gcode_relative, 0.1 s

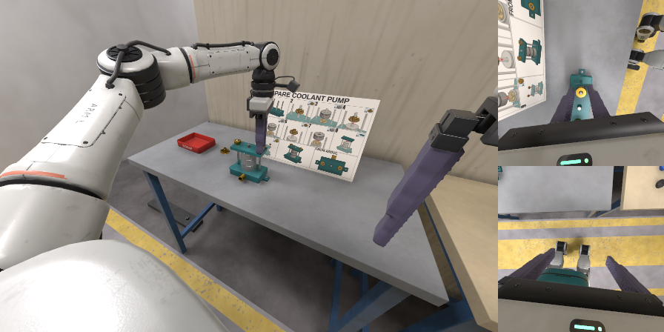R 318 -61 242, 0 0 -100, 0 -100 0, 128. L 559 345 135, 0 0 -100, -92 -40 0, 34. Base. Camera 139 56 406, 64 52 -57, 63 -78 0

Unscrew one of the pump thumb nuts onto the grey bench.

T2 G91 G1 X0.0 Y0.0 Z0.0 A0.0 B0.0 C-11.7 S34.4
